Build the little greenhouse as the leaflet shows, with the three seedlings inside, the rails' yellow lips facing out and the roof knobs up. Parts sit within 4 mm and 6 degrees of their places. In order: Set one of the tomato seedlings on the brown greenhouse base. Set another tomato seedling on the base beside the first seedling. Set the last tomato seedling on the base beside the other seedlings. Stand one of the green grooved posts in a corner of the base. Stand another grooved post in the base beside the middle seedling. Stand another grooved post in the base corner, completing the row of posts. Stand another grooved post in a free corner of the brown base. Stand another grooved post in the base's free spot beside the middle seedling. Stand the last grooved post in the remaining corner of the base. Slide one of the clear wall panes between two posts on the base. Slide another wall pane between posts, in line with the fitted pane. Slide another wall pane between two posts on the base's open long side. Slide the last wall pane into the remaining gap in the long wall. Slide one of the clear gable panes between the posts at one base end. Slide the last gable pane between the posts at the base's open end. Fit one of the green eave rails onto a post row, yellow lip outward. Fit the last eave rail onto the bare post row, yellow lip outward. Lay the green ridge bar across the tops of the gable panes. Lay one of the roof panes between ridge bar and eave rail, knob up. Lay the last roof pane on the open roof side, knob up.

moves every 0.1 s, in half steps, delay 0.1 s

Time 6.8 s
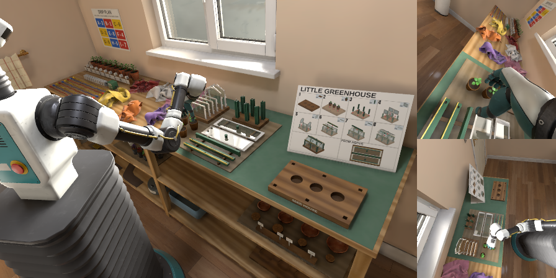C535 R453662533500600500434500575066t515507625i521587626m504587625r488588622l472590609e440635447

hold
hold
hold
hold
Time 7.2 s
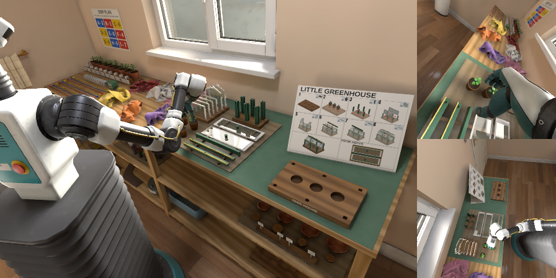C535 R453661533500600500434500575066t515507625i521587626m504587625r488588622l472590609e440635447

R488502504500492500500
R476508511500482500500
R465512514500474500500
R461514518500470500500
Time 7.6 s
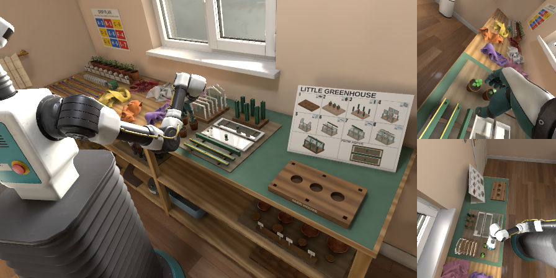C535 R451663534500600500430500571066t515507625i521587626m504587625r488588622l472590609e438634449

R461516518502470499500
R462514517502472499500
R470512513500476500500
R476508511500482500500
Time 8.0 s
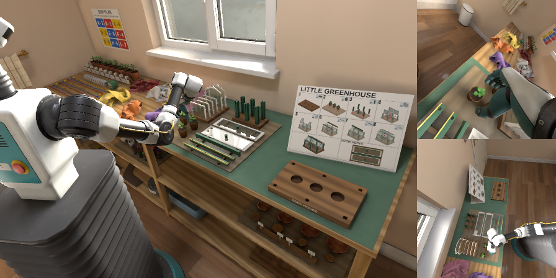C535 R443667538500600500415500553066t515507625i521587626m504587625r488588622l472590609e432630458

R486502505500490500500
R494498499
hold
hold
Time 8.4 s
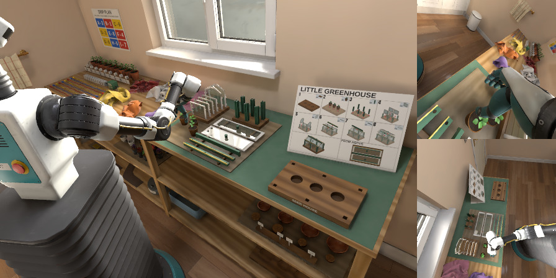C535 R440668540500600500412500547066t515507625i521587626m504587625r488588622l472590609e431628460

R516496498
R536496500
R553494500
R557494499
